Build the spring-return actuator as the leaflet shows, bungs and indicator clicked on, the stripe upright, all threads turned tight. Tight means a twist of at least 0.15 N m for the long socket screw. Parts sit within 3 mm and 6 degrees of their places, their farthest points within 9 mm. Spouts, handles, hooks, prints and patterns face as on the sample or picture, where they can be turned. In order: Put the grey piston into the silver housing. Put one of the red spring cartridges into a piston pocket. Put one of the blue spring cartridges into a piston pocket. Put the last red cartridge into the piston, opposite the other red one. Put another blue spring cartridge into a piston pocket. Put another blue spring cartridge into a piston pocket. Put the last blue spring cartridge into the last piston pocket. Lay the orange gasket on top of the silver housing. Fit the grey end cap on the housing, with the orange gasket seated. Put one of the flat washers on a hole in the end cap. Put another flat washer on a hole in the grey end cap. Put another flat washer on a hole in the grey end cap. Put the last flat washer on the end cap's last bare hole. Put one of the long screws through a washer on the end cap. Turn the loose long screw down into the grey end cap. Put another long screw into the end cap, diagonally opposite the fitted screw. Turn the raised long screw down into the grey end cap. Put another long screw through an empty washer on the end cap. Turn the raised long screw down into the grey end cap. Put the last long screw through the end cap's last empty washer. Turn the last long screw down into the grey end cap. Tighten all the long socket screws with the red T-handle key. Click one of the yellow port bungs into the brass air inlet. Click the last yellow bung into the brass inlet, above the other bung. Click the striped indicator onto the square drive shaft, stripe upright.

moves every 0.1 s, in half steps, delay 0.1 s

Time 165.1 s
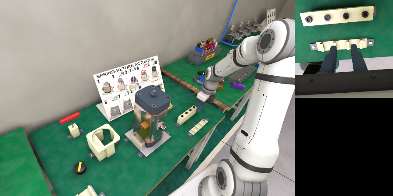C541 R587657412500600500574500567025e582534346

R553556512
R537540508
R524526503
R512512501
hold
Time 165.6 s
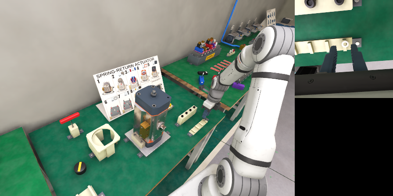C541 R599670415500600500574500567025e588540356

hold
hold
R500508500
R500516500
R500526500
R500530500
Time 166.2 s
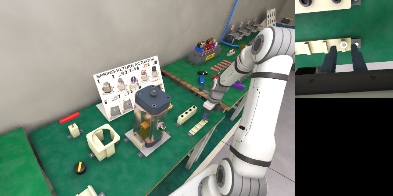C541 R600672415500600500574500567025e589541358

R500528500
R500522500
hold
hold
hold
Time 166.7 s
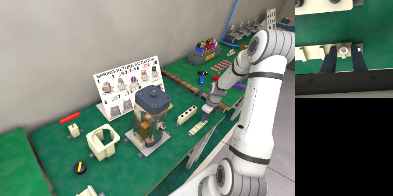C541 R600678415500600500574500567025e590543362

R500500500500500500484
hold
hold
hold
hold
hold
